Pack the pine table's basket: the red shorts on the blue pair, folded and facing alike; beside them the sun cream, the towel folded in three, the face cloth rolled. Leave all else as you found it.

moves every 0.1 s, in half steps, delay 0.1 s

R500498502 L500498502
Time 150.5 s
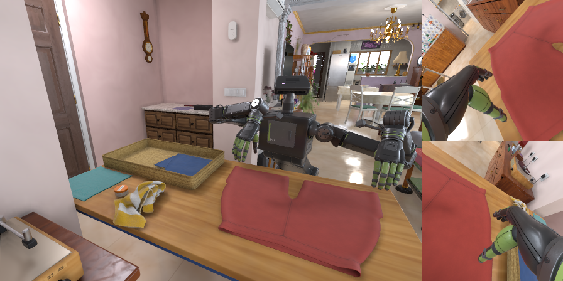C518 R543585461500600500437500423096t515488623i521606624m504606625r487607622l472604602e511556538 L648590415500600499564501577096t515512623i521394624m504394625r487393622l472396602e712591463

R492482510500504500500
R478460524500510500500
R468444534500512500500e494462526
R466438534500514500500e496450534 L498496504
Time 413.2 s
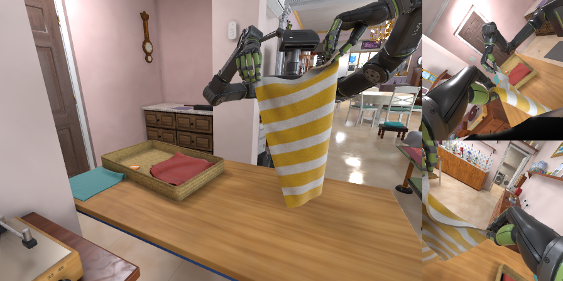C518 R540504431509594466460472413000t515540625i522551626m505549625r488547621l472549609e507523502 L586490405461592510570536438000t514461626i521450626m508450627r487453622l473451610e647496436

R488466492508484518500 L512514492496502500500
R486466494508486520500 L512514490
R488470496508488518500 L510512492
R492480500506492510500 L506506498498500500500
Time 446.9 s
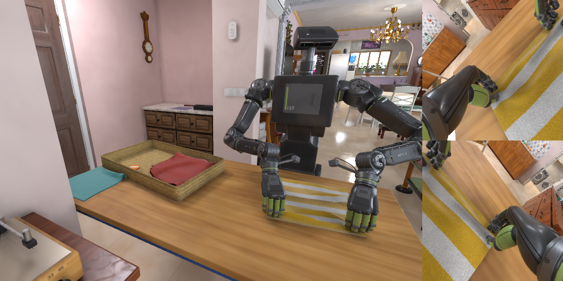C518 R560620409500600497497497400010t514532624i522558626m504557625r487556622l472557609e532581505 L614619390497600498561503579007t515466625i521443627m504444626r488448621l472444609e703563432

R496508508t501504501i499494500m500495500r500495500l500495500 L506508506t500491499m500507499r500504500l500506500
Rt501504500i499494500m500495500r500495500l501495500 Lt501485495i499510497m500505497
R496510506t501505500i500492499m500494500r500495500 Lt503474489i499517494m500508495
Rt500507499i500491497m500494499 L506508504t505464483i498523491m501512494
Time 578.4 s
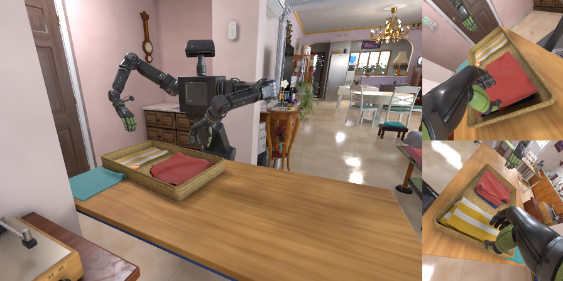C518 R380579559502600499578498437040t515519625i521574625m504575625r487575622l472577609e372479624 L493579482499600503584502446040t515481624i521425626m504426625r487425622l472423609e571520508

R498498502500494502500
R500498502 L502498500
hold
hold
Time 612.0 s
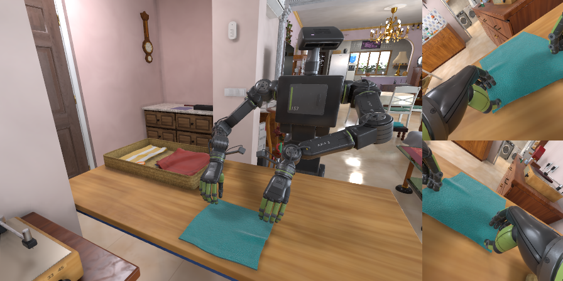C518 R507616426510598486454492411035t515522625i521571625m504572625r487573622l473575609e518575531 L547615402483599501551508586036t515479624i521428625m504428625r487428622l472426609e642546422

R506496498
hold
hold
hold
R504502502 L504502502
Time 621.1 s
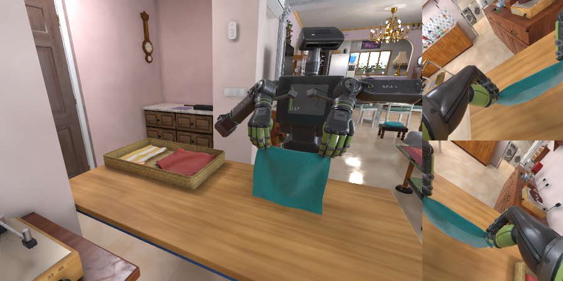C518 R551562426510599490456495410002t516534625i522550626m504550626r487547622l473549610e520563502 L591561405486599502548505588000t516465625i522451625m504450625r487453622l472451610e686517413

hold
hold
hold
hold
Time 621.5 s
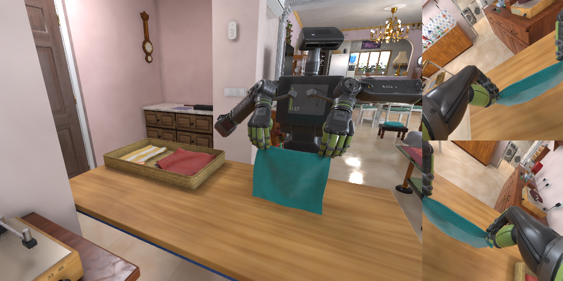C518 R551563426510599490456495410002t516534625i522550626m504550626r487547622l473549610e520563502 L591561405486599502548505588000t516465625i522451625m504450625r487453622l472451610e686517413

hold
hold
hold
hold
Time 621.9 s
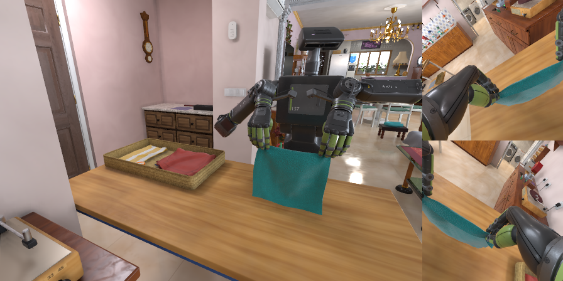C518 R551563426510599490456495410002t516534625i522550626m504550626r487547622l473549610e520563502 L591561405486599502548505588000t516465625i522451625m504450625r487453622l472451610e686517413

hold
R500496502 L502498502
R498494502 L504498502
R496494502 L506498502
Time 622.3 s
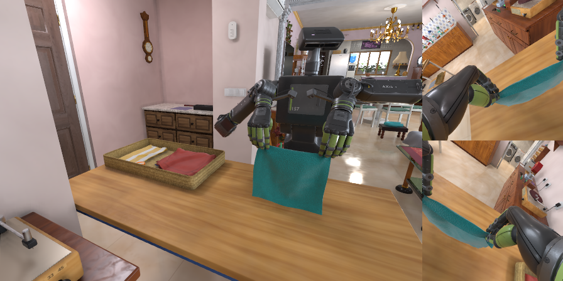C518 R551562426510599490456495410002t516534625i522550626m504550626r487547622l473549610e520563502 L591561405486599502548505588000t516465625i522451625m504450625r487453622l472451610e686517413

hold
R498496502
hold
hold
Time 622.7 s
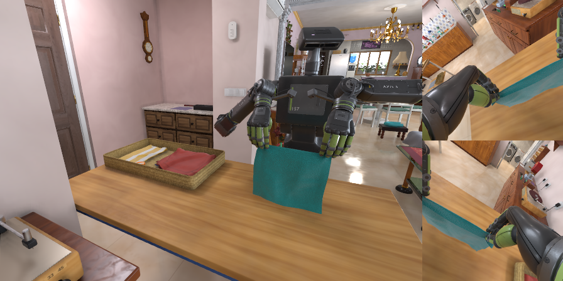C518 R550562426510599490456495410002t516534625i522550626m504550626r487547622l473549610e520562502 L592561405486599502548505588000t516465625i522451625m504450625r487453622l472451610e687517413

hold
hold
hold
hold
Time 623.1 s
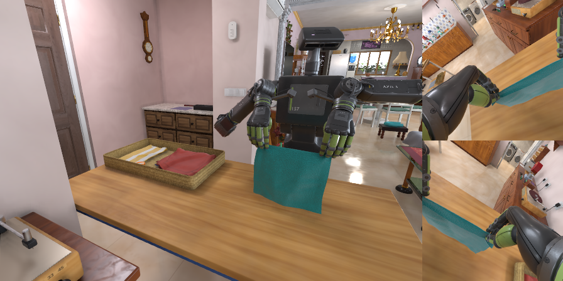C518 R550562426510599490456495410002t516534625i522550626m504550626r487547622l473549610e520562502 L592561405486599502548505588000t516465625i522451625m504450625r487453622l472451610e687517413

R500498502498500498500
hold
R500498504500500500500
hold
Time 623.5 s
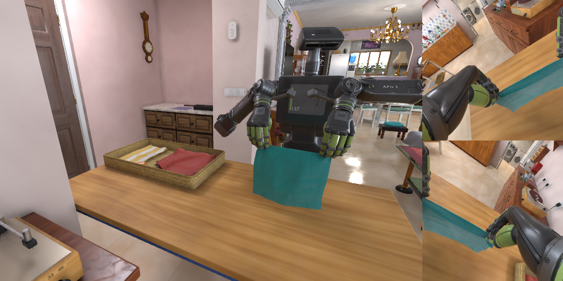C518 R550562426511599489456495410002t516534625i522550626m504550626r487547622l473549610e520563502 L592561405486599502548505588000t516465625i522451625m504450625r487453622l472451610e687517413

hold
hold
hold
hold
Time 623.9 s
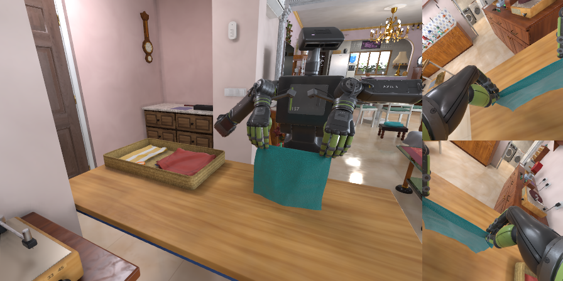C518 R550562426510599490456495410002t516534625i522550626m504550626r487547622l473549610e520563502 L592561405486599502548505588000t516465625i522451625m504450625r487453622l472451610e687517413

hold
hold
hold
hold
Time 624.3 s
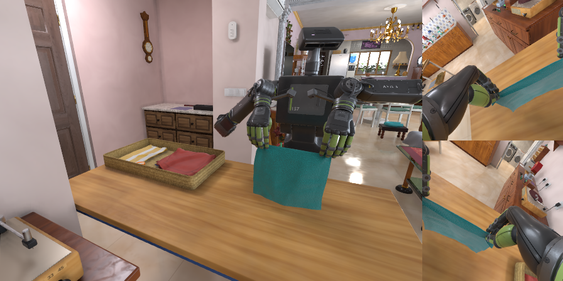C518 R550562426510599490456495410002t516534625i522550626m504550626r487547622l473549610e520563502 L592561405486599502548505588000t516465625i522451625m504450625r487453622l472451610e687517413

hold
hold
hold
hold
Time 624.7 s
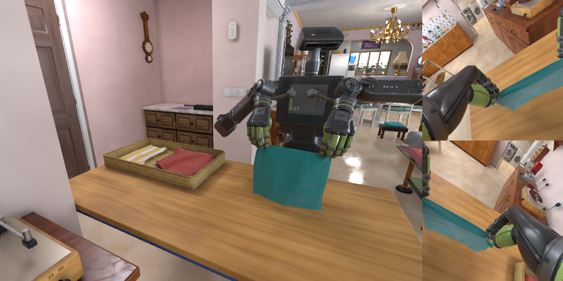C518 R550562426510599490456495410002t516534625i522550626m504550626r487547622l473549610e520563502 L592561405486599502548505588000t516465625i522451625m504450625r487453622l472451610e687517413

hold
hold
hold
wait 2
B494504500
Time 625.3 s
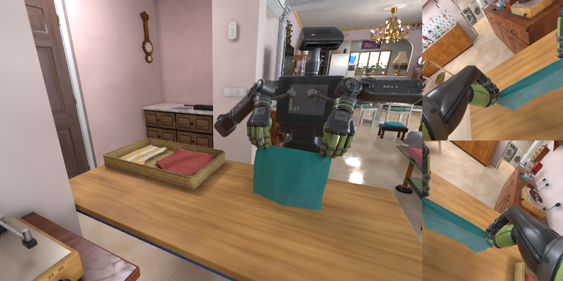C518 R550562426510599490456495410002t516534625i522550626m504550626r487547622l473549610e520563502 L592561405486599502548505588000t516465625i522451625m504450625r487453622l472451610e687517413

B483511500
B470518500
B460524501
B455528501
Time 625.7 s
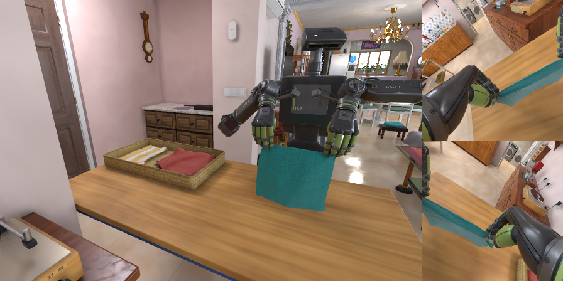C518 R558562431511599490456496410002t516534625i522550626m504550626r487547622l473549610e527563506 L600562410486599503548504588000t516465625i522451625m504450625r487453622l472451610e694516417

L506496502500500502500 B454529501
B460525501
B470518501
B484510500
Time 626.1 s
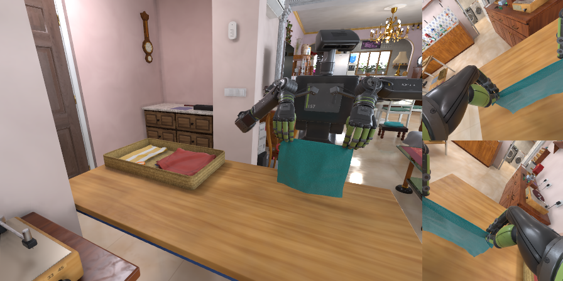C518 R580561443510599489456495410002t516534625i522550626m504550626r487547622l473549610e546563517 L621561422485599502548505588000t516465625i522451625m504450625r487453622l472451610e714517428

hold
hold
hold
hold
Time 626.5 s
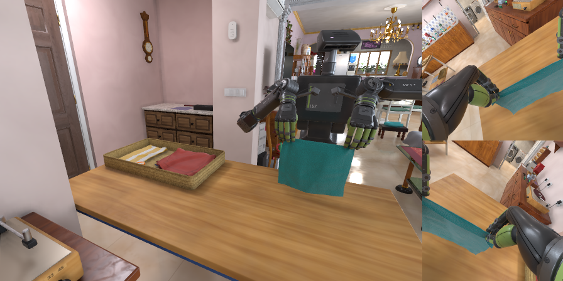C518 R580562443511599490456495410002t516534625i522550626m504550626r487547622l473549610e550563520 L621562422486599503548505588000t516465625i522451625m504450625r487453622l472451610e717517431

hold
hold
hold
hold
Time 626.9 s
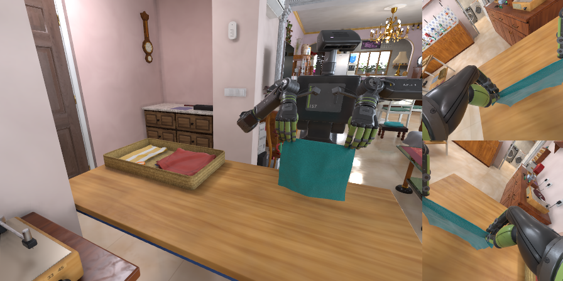C518 R581562444510599489456495410002t516534625i522550626m504550626r487547622l473549610e550563519 L623561423485599502548505588000t516465625i522451625m504450625r487453622l472451610e718517431

hold
hold
hold
hold
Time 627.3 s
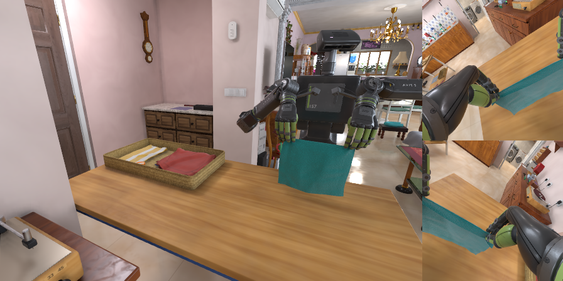C518 R581562444510599490456495410002t516534625i522550626m504550626r487547622l473549610e550563519 L622561422485599503548505588000t516465625i522451625m504450625r487453622l472451610e718517431

hold
R506500512 L506498512
R510502524 L510500522
R512502528e494502512 L514502528
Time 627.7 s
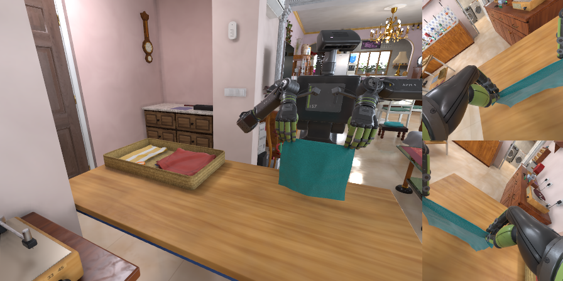C518 R582562445510599489456495410002t516534625i522550626m504550626r487547622l473549610e550563520 L623561424485599503548505588000t516465625i522451625m504450625r487453622l472451610e718517431

R512500528e488496512 L514502528
R512500528e488494512 L514502528
R512502528e488494512 L514502526
R514502526e488492512 L514502526
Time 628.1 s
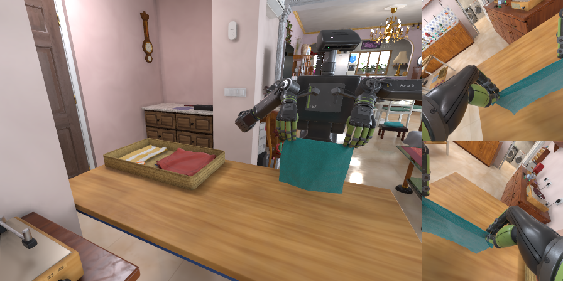C518 R584563451510599489456495410002t516534625i522550626m504550626r487547622l473549610e549563522 L626562429485599502548505588000t516465625i522451625m504450625r487453622l472451610e720517431

R514502526500502500500e488492510 L514502526
R512502526e488492510 L514502526
R510502526500500500500e488492510 L512502526498500500500
R508498518 L508500516
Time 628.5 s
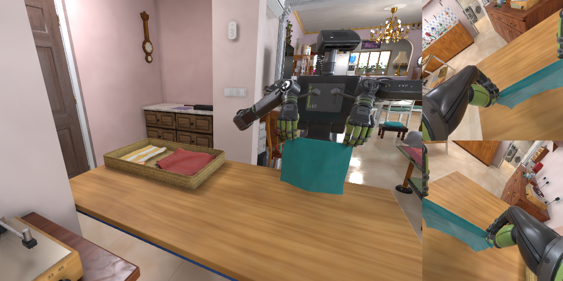C518 R587564456510599489455495411002t516534625i522550626m504550626r487547622l473549610e546561525 L629563435485599502548505588000t516465625i522451625m504450625r487453622l472451610e721517431

hold
hold
hold
hold
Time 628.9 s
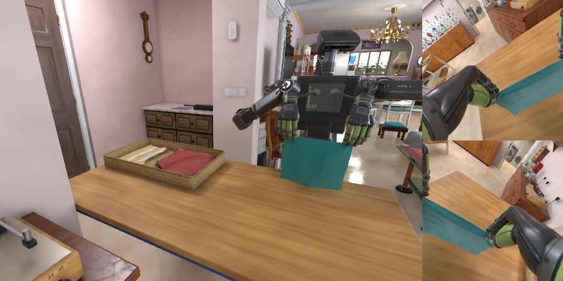C518 R588564457510599489455495411002t516534625i522550626m504550626r487547622l473549610e545560525 L629563436485599502547506588000t516465625i522451625m504450625r487453622l472451610e721517431

R500498502
hold
hold
hold
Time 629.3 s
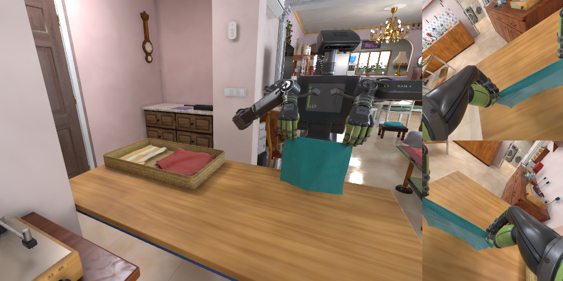C518 R588564457510599489455495411002t516534625i522550626m504550626r487547622l473549610e545560525 L629563436485599502547506588000t516465625i522451625m504450625r487453622l472451610e721517431

hold
R500506500 L500506500
R498516498 L500516500
R498520498 L500520498502500498500
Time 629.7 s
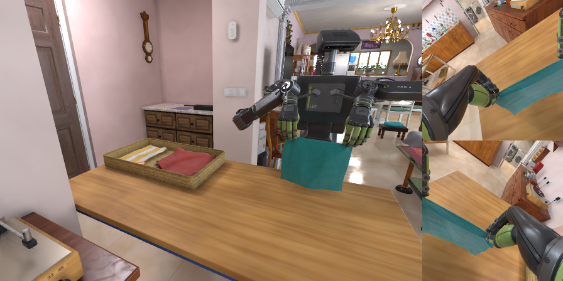C518 R588565457510599489455495411002t516534625i522550626m504550626r487547622l473549610e545561526 L629564435485599502548506588000t516465625i522451625m504450625r487453622l472451610e721518431

R498518496 L498518496
R494518488 L494518488
R488520480 L490520480
R486522476 L488522476
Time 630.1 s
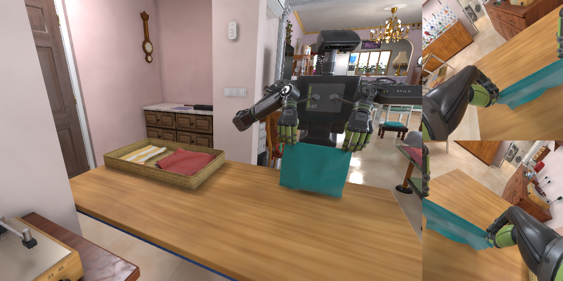C518 R587570455510599489455495411002t516534625i522550626m504550626r487547622l473549610e546563528 L628569433486599503547504588000t516465625i522451625m504450625r487453622l472451610e721520431

R486522476 L488522474
R484526472 L486526470
R482532468e502506504 L484532466e490512498
R482536466 L484536464
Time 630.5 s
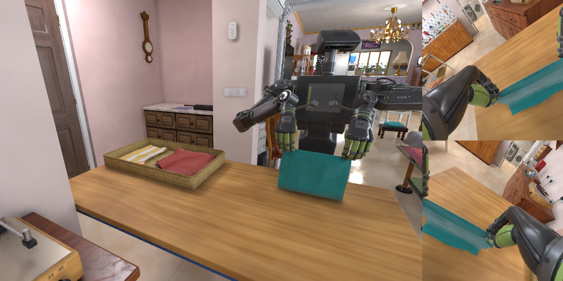C518 R583576448510599489455495411002t516534625i522550626m504550626r487547622l473549610e546565529 L625575427486599503548504588000t516465625i522451625m504450625r487453622l472451610e719524431

R482536464 L484536464
R482536464 L484538464
R480536466 L482538464
R480536466 L482536464
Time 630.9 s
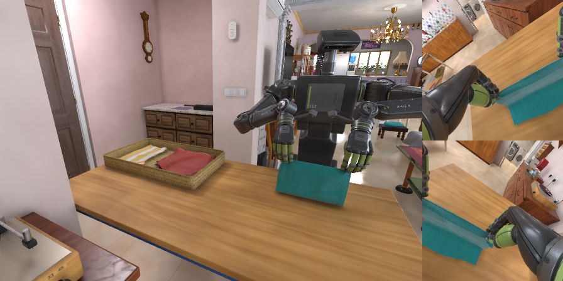C518 R579584440510599490456495411002t516534625i522550626m504550626r487547622l473549610e547566528 L621584419486599503548504588000t516465625i522451625m504450625r487453622l472451610e716527430

R480536466 L484536464
R482536466 L484534464
R482536464 L484536464e480516500
R480536464 L484536464e476514500
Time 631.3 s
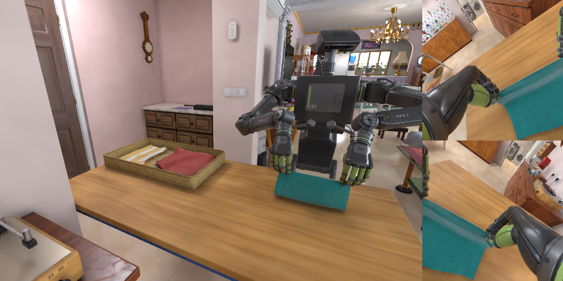C518 R575592432510599490456495411002t516534625i522550626m504550626r487547622l473549610e550568527 L616592411486599503548504588000t516465625i522451625m504450625r487453622l472451610e712532430

R480534466 L482536464e474516500
R482532468 L484532466e474516500
R482528470 L486528470
R484526472 L488528470
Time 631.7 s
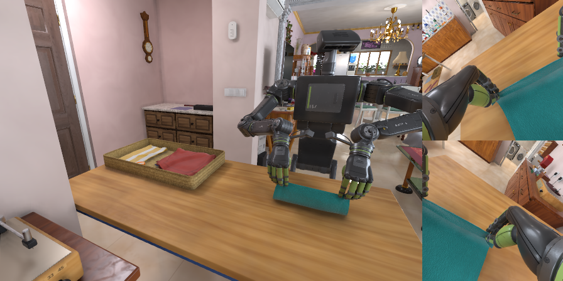C518 R571600424510599490456495411002t516534625i522550626m504550626r487547622l473549610e552569524 L612600403486599503548504588000t516465625i522451625m504450625r487453622l472451610e706535430

R484526472 L488528470
R484528472 L486528470
R484526472 L486528472
R484522472 L488524472
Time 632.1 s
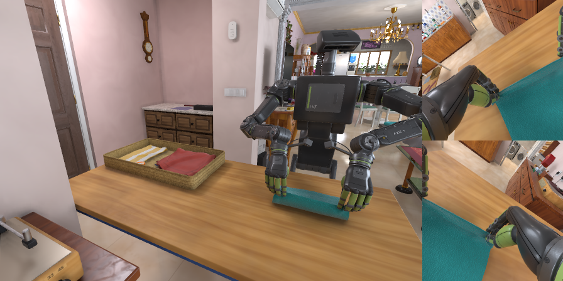C518 R567607418510599490456495411002t516534625i522550626m504550626r487547622l473549610e555570520 L609607396486599503548504588000t516465625i522451625m504450625r487453622l472451610e701539431

R484520472 L490520472
R486518474 L488518474
R488516478 L490516474
R492508486 L494510484
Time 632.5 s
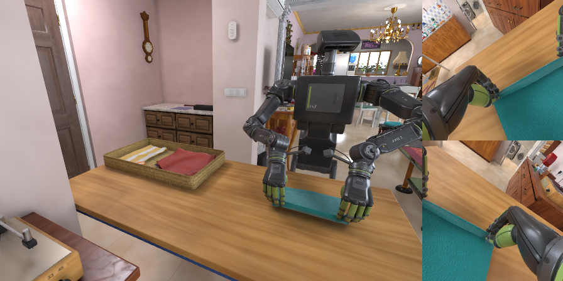C518 R564612412510599490456495411002t516534625i522550626m504550626r487547622l473549610e558569516 L605612390486599503548504588000t516465625i522451625m504450625r487453622l472451610e696542432

R496500496
hold
hold
R502496508492500504500 L506494504490500504500
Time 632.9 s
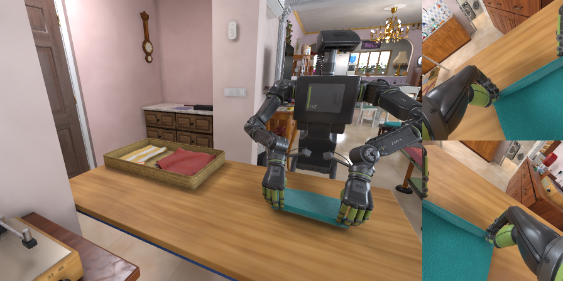C518 R563613410510599489456495411002t516534625i522550626m504550626r487547622l473549610e560569514 L605613389486599503548504588000t516465625i522451625m504450625r487453622l472451610e694543432

R506496512484500508500 L510494508482500508500
R506496516480500510500 L510496512480500512500
R506496516480500510500e492516532 L510494512480500512500e526516504
R506498516480500510500 L510498512480500510500e524518506
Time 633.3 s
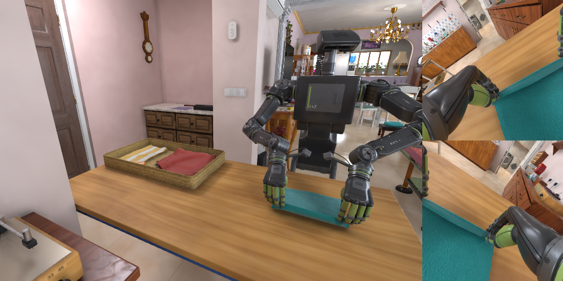C518 R564613412505597478456482412002t516534625i522550626m504550626r487547622l473549610e558572519 L606612390479597491547518586000t516465625i522451625m504450625r487453622l472451610e698545432

R506502514480500510500 L510502512480500510500
R506506516478502510500m500494497 L510506514478500510500
R506504516480500510500t500519494 L510504514480500512500
R504506514484500508500 L508506512484500510500
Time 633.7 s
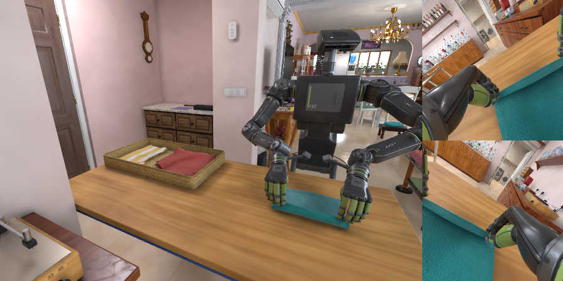C518 R566613414497593464458466416001t516534625i522550626m504550626r487547622l473549610e559577527 L607613392472593477545534582000t516464625i522450625m504450625r487453622l472451610e704551434

R504506510488500504500 L506508508488500506500
R502508508490500504500t500519494 L506508506490500504500
R502510508492500504500i498489496 L506508506492500504500
R502510506 L504510504
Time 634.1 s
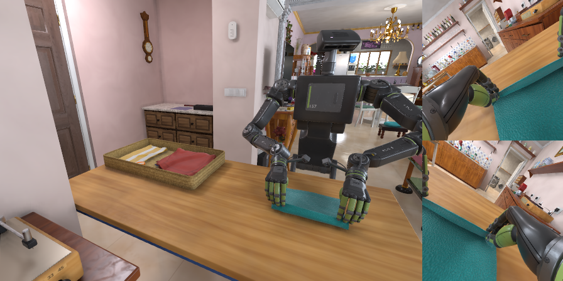C518 R566615416494590456460457419001t516535625i522551626m504551626r487547622l473549610e560582532 L608615394467589470544543579000t516464625i522450625m504450625r487453622l472451610e706556436

R500508502 L504510502
R498504502
R498502502 L502502500
hold
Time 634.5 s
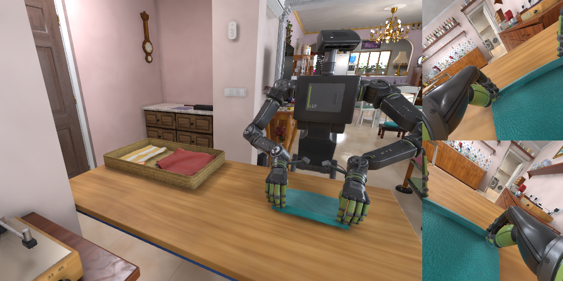C518 R566617416493589455460456419001t516535625i522551626m504551626r487547622l473549610e562583532 L608616394467589469543544579000t516464625i522450626m504450625r487453622l472451610e707558437

hold
R498494504490500506500 L502492500490500504500
R498490502482500510500 L500488500482498508500
R500490502480500510500 L500486502478498510500e502520510
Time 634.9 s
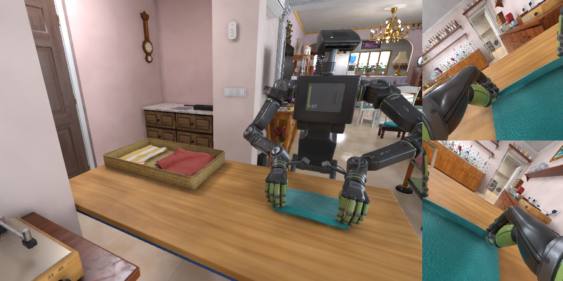C518 R566616416491587451461452422001t516535625i522551626m504551626r487547622l473549610e562584533 L608616394465587465542548577000t516464625i522450626m504450625r487453622l472451610e707559438

R498488502478502510500 L500486502478498512500e502518510
R500490504476502512500 L502492502478500512500
R502494506476500512500 L504496502478500512500
R502496506478500510500e538526518 L504498506478500512500t500482494
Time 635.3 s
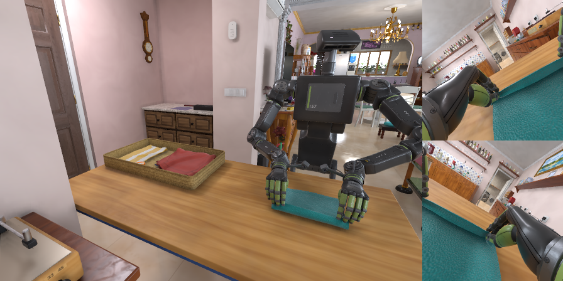C518 R566614415484577438465437431001t516535625i522551626m504551627r487547622l473549610e568589538 L607614394458577451537563568000t516464625i522450626m504450625r487453622l472451610e708564440

R502496506478500510500 L504496506478500512500
R502496506476500512500 L504496506478500512500
R502498508478500512500 L504498506478500510500
R504502510486500508500 L504500508486500506500
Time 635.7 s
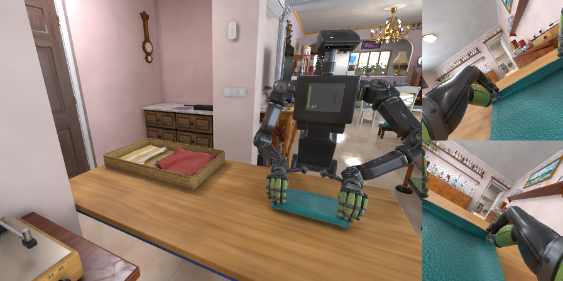C518 R566614416479564426471424442001t516536625i522552626m504551627r487547622l473549610e578595541 L608613394452564440531576557000t516463625i522449626m504450625r487453622l472451610e708569444

R506504510 L504504510494500504500
R504504510 L506506510496500502500
R504504512498500502500 L506506510
R504504512 L506504510
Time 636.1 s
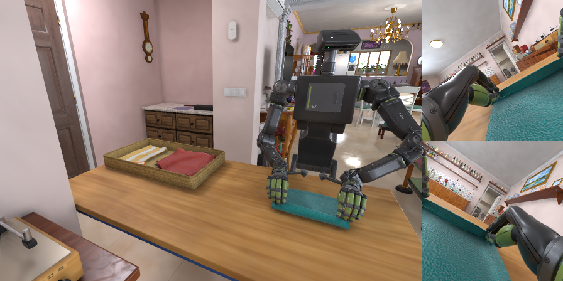C518 R567615417477560424473421446001t516536625i522552626m504551627r487547622l473549610e584598543 L609614396450559437529580553000t516463625i522449626m504450625r487453622l472451610e708572446

R504504510 L506504510
R504502510 L506504510
R504502510 L504504508
L502502506
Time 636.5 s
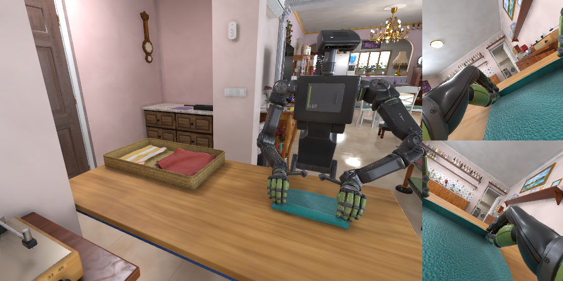C518 R568616419477560423473420446001t516536625i522552626m504551627r487547622l473549610e584598545 L610615398450559437529580553000t516463625i522449626m504450625r487453622l472451610e709573446

hold
hold
R500500504498500500500 L502498504
R502502508 L504500506498500502500
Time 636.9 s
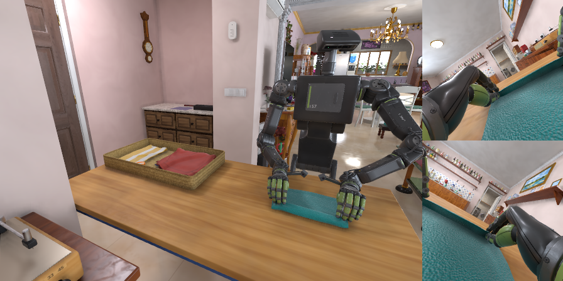C518 R568616420477560423473420446001t516536625i522552626m504551627r487547622l473549610e584598546 L610616398450559437529580553000t516463625i522449626m504450625r487453622l472451610e709573447

R502504510498500500500 L506502508
R502502508496500500500 L504502508498500502500
hold
hold
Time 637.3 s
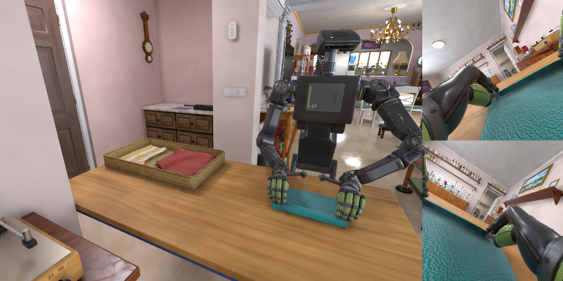C518 R569617421477558422473419448001t516536625i522552626m504551627r487547622l473549610e583598547 L610617399449558436528581552000t516463625i522449626m504449625r487453622l472451610e709574447

hold
R500498504510500496500e510502502 L502500502508500494500i498510496e502488490
R502498504520500492500t500512496i499494498m500498498r500504501l499504500e500500502 L504500502518500490500t500489496i499503499m500500499r500495500l499495500
R504496504522500490500t499501498i500507501m500508499r500513501l499512500 L504498500522500488500t499500499i499494500m500491500r499486502l498486501
